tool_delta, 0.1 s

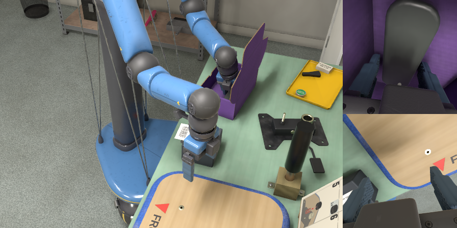R 77 857 722, 0 100 0, -63 0 -78, 94. L 246 1023 1229, 26 93 25, -87 11 48, 63. Base. Camera 1049, 0 68 73, 100 0 0

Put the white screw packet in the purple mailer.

L492497477501500500500 B500500500
